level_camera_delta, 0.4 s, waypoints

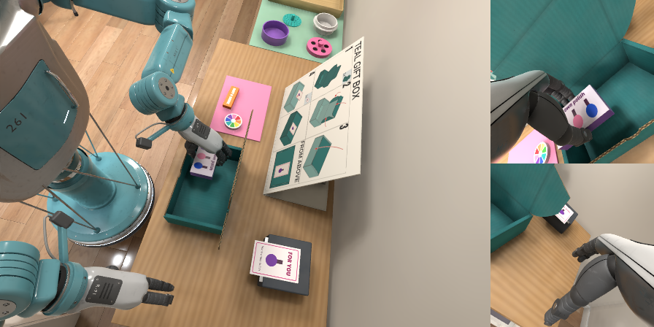R -141 544 -11, 0 100 0, 98 0 -21, 96, tips 15 -12 123, 21 106 124, 4 106 125. L -32 589 285, 0 100 1, -98 -1 21, 52, tips 15 -12 124, 21 -78 125, 5 -79 125. Base. Camera 691, 10 90 42, 99 -12 0

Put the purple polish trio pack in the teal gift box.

R500500500500500500500 L501566493500500500485t501471494i499515497m500510498 B500500500
